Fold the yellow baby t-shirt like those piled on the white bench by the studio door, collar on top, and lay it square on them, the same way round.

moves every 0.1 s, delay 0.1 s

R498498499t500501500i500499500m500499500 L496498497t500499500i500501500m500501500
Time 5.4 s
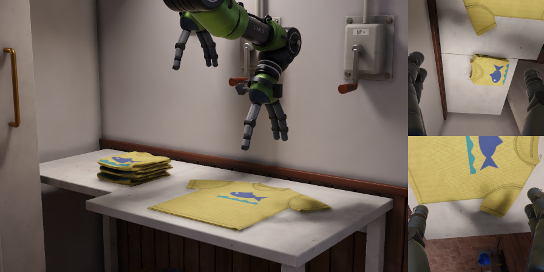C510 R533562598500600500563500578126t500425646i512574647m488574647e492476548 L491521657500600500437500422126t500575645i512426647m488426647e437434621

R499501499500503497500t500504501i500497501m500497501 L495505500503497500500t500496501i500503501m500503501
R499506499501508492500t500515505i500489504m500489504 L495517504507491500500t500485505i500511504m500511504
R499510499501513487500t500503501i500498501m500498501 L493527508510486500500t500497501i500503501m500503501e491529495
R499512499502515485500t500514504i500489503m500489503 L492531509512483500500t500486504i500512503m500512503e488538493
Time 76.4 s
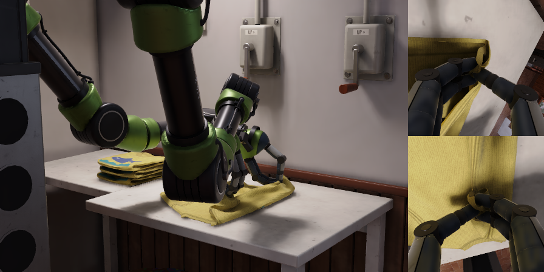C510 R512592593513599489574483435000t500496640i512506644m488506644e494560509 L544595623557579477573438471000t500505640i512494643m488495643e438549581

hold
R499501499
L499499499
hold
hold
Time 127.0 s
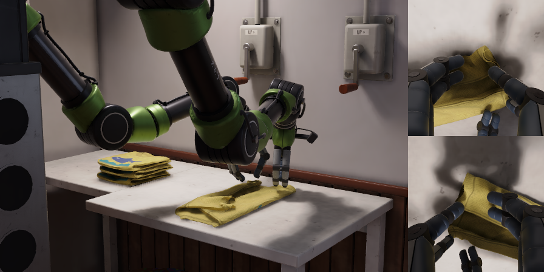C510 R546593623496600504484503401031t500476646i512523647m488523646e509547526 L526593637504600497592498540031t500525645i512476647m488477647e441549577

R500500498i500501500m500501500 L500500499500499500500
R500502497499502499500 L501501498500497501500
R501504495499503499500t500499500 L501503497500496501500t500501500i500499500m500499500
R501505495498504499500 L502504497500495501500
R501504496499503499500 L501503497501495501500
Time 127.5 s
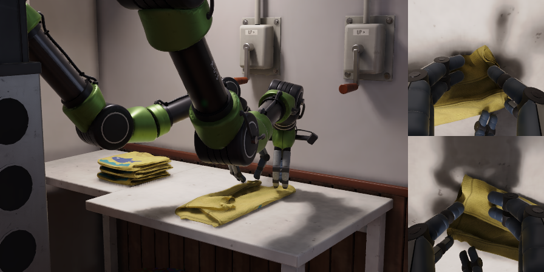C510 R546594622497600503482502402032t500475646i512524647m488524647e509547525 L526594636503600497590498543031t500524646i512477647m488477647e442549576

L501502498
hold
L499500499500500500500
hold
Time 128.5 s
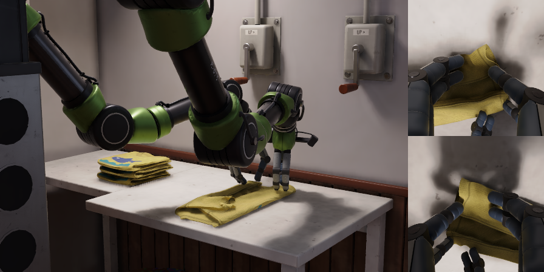C510 R547595622497600502480501402032t500475646i512524647m488524647e508548525 L527595636502600498589499546032t500525646i512476647m488476647e442549576

R500504499 L499504499
R500504499 L499504499
R499504499 L499503499
R499504499 L500503500
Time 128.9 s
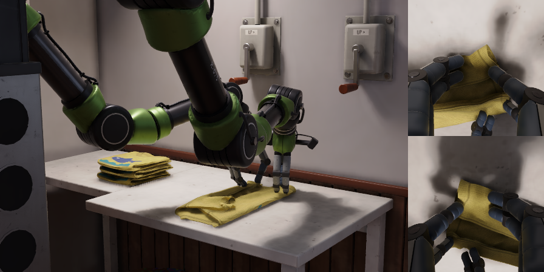C510 R547597622497600502480501402032t500475646i512524647m488524647e508548525 L527597636502600498589499545032t500525646i512476647m488476647e442550575

R499503499 L500503500
R499503499 L500503499
R499504499 L499504499
R499504499
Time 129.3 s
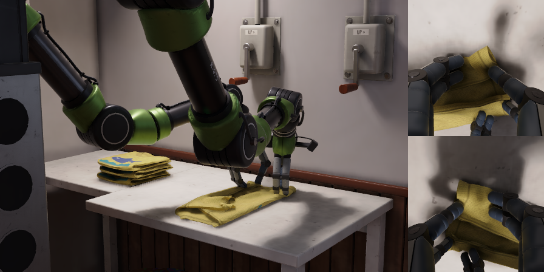C510 R547598622497600502480501402032t500475646i512524647m488524646e508548525 L527598636503600498589499546032t500525646i512476647m488476647e442550576

hold
hold
Ri500501500
R499503500 L500503499
hold
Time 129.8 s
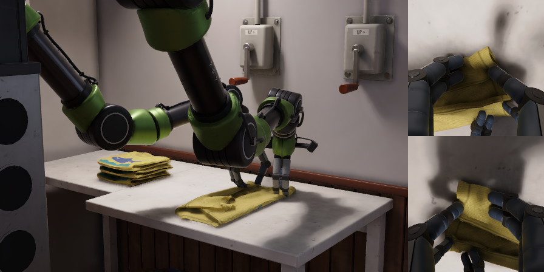C510 R547598622498600502480502402032t500475646i512524647m488524646e508548525 L527598636503600498589499545032t500525646i512476647m488476647e442549576

R499503499t500501500 L499503499t500499500i500501500m500501500
R499503498t500510497i500493498m500493499 Lt500492497i500507498m500506498
R499503497t500520492i500484495m500485495 L498503499t500483494i500513496m500513496
R499503496t500530485i500475491m500476491 L497503498t500473488i500521492m500521493
Rt500529483i500475489m500475489 L497502498t500470483i500525489m500525490
R499500496t500519490i500482493m500482493 L496501498t500478488i500520492m500520492
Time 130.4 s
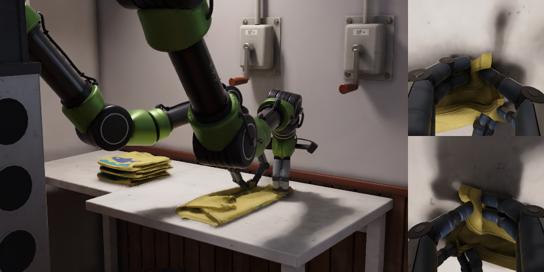C510 R546599621497600502480501402002t500492639i512511643m488512642e508548524 L527599636502600497589499545006t500510640i512488643m488486643e442550575

R499500496t500518491 Lt500488494i500513495m500513495
R499502496t500520489i500482492m500482492 L496501498t500489496i500512496m500512496
R499502496t500521488i500481491m500481492 L497502498t500486493i500515494m500515494
R499503496t500522487i500480490m500481491 L496503498t500484492i500516493m500516493
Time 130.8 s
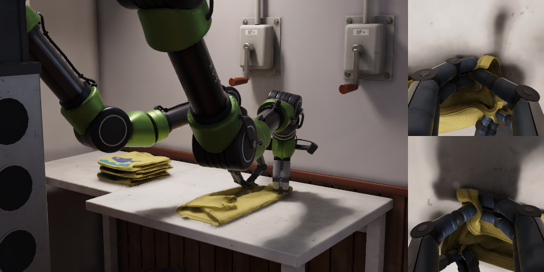C510 R546599621497600502480502402000t500493639i512510643m488510643e508549524 L526599635503600498589499545000t500504638i512493643m488492642e441551575

R499503495 L496503498t500482490i500517491m500518492
R499503495m500481491 L496503498t500480489i500519490m500519491
R499504495 L496503498t500480488
Li500520490m500520490
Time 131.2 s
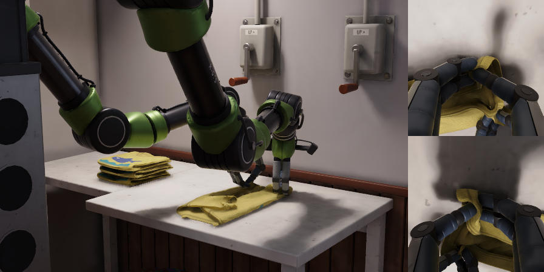C510 R546599620497600502480502402000t500493640i512510643m488510643e507550523 L525599635503600498589498546000t500503639i512493643m488493643e440551574

Lt500479487i500520489
R499503498 L498504499
Li500520489
R499504498
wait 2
R498500497 L497500498
R497496495 L497496497500501500500
R497492495500499500500 L496493496
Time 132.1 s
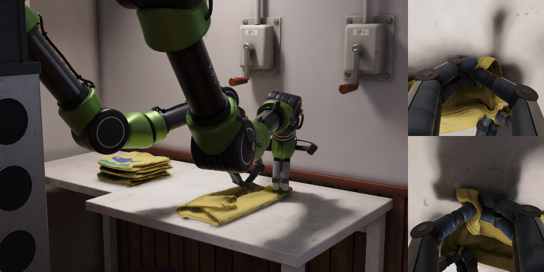C510 R546599619497600502480502402000t500493640i512510643m488510643e507550522 L525599635503600498589498546000t500503639i512494644m488493643e440551574

R497489495501499500500m500480491 L496489496500501499500m500521489
R497487495i500480490 L496488496i500521489
R496487495501499500500t500523486m500480490 L497487496500501499500
R496487496501499500500i500479490 L497488496
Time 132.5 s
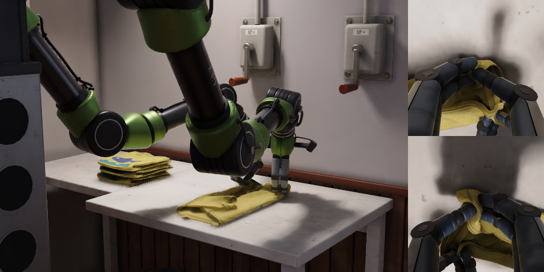C510 R545597618497600503481502402000t500493640i512510643m488510644e507551521 L524596634504600498589498545000t500503639i512493644m488493644e439553573

R496487496501499500500m500480490 L497487496501501499500i500521488
R495487493502499500500 L495488494501501499500t500478486
R494487491502499499500 L494487491502501498500
R492488488502499499500 L493487489502501498500
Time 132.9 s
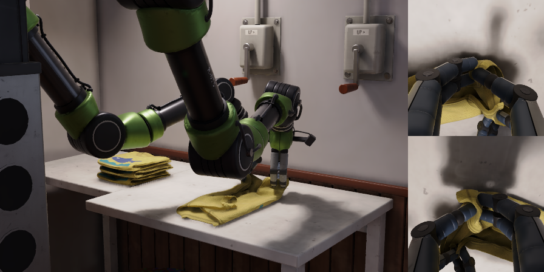C510 R544593616497600504482504402000t500493640i512509644m488510644e506552519 L523593632505600498590497544000t500503639i512494644m488493644e438553572

R492488488502499498500 L492488488502501498500
R491488488502499498500 L491488488502501498500m500522488
R491488488502499498500 L491489488502501498500
R492488489502499498500 L492489488503501498500
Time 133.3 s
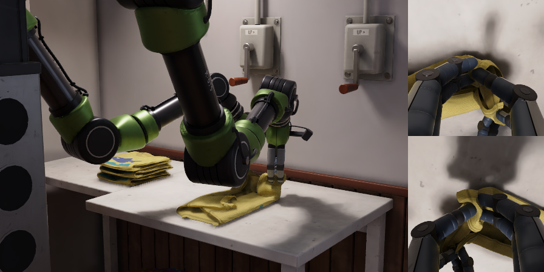C510 R542589613499600506483506402000t500493640i512509644m488510644e504555516 L520589629507600500590493542000t500503639i512494644m488493644e435556569

R492488488502499498500 L492488488
R492488489503499498500 L492488488503501499500
R492489489 L492488489502501499500
R494492492502499499500t500524486 L494492492
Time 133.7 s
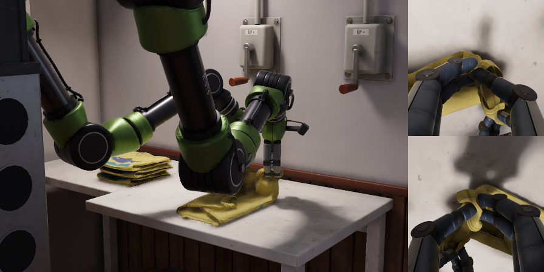C510 R539585609501600509484509402000t500493640i512509644m488510644e502558512 L518585625509600503591490541000t500503639i512494644m488493644e432558566

hold
Rm500479490
Rt500524485i500478489
hold
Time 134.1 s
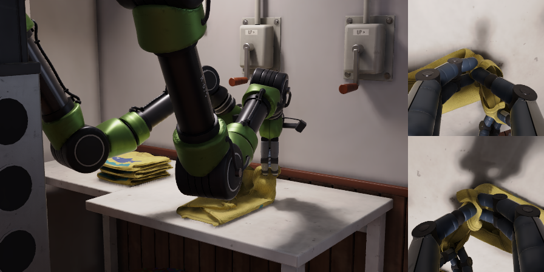C510 R538583607502599511485511402000t500493641i512510644m488510644e501559510 L517583623510599504591489541000t500503639i512494644m488493644e430559565

Rm500478489
R497498496500500499500 L497498496501501499500
R493496491502499498500 L493497491502501498500
R490495486503499497500 L490495486503502497500
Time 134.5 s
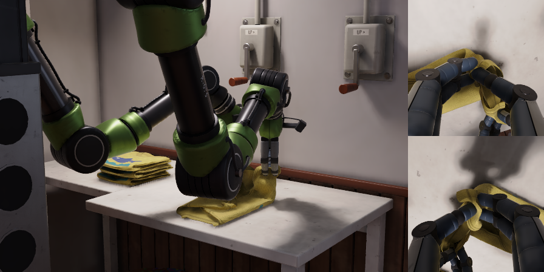C510 R537583607502599511485511402000t500493641i512509644m488510644e500559510 L516583623510599505591489540000t500503639i512494644m488493644e430559565

R488494483503499497500 L488494483504502497500
R487494482503499497500 L488493482504502497500
R487494482503498497500 L487494482504501497500
R487494482503498497500 L487494482504501497500
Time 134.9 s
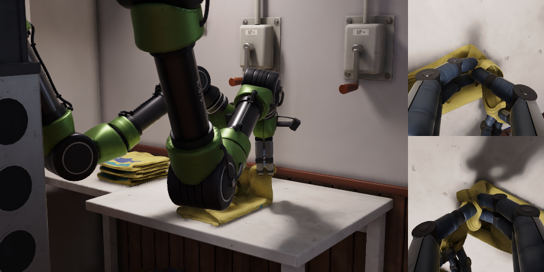C510 R534581602506599515487515402000t500493641i512509644m488510644e497562504 L513581618514599509591484538000t500503639i512494644m488493644e425562560

R487494482503498497500 L488494482504502497500
R487493482503498497500 L488494482504502498500
R487493482503498497500 L487494482503502498500
R487496482503498497500 L487496482503502497500
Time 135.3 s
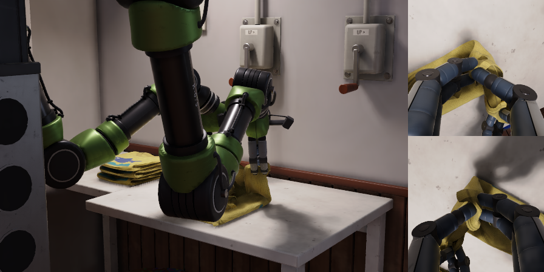C510 R530579596509598518490519402000t500493641i512509644m488510644e494565497 L509579612517598513591479535000t500503639i512494644m488493644e419565555

R488500482504499497500 L488499482504502497500
R488503482504499496500 L488503482504502497500
R487505482504498496500 L487505482505502497500
R487505482504498496500 L487506482504502497500
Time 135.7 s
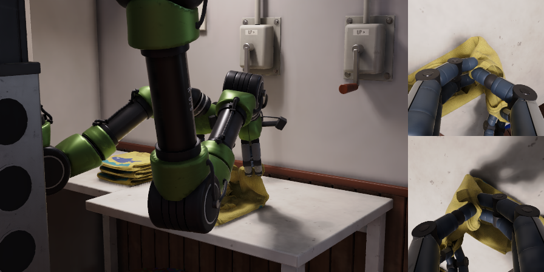C510 R526579590512597523492524403000t500493641i512509644m488510644e490567489 L505579606520596517591475532000t500503639i512494644m488493644e413567550

R487506482504498496500 L487506482505502497500
R487506482503498496500 L487505482504502497500
R487506482503498496500 L487506482505501497500
R488506483504498496500 L488506483504501497500
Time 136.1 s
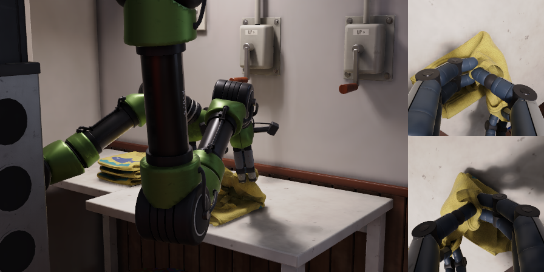C510 R522581585516595527496528404000t500493641i512509644m488510644e486569480 L501581601524595521591470528000t500503639i512494644m488493644e404569544

R489508484504498497500 L489509484504502498500
R490509485504498497500 L489509485504502498500
R490510486503498496500 L490511486505502497500
R490511486503499496500 L490511486505502497500
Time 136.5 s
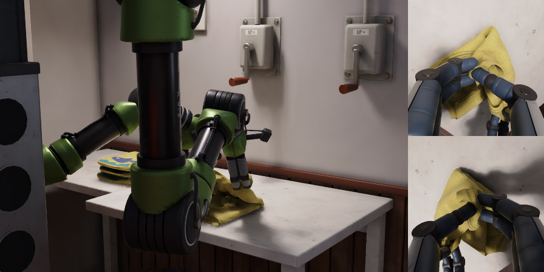C510 R518584580519593532499532405000t500493641i512509644m488509644e483569470 L497584596527593526591467525000t500503639i512494644m488493644e396569540

R490511486504499496500 L490511486505501497500
R491509488503499497500 L491508488504501498500
R494505493502499498500 L494505492
hold
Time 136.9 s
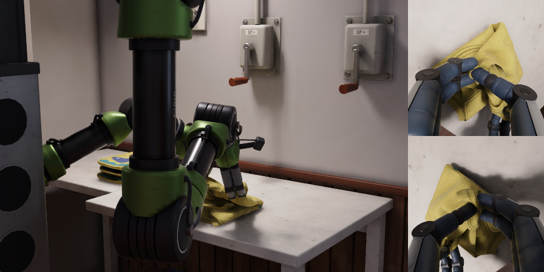C510 R515587575523591535502536407000t500493641i512509644m488509644e480568461 L495587591530590530590462522000t500503639i512494644m488493644e388568536

hold
R500500499
hold
hold
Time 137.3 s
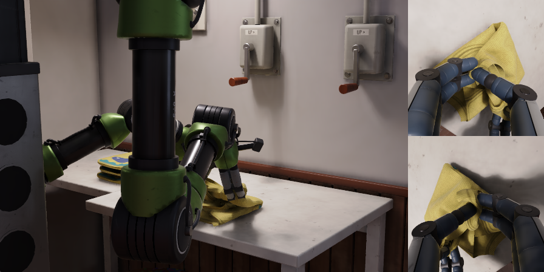C510 R515588575523591535503536407000t500493641i512509644m488509644e480568460 L494588591531590530590462522000t500503639i512494644m488493644e386568535

hold
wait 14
R495501497502499499500 L496501496501500499500
R492503494503499498500 L492503494502501498500
R488505491503499497500 L489505491503501498500
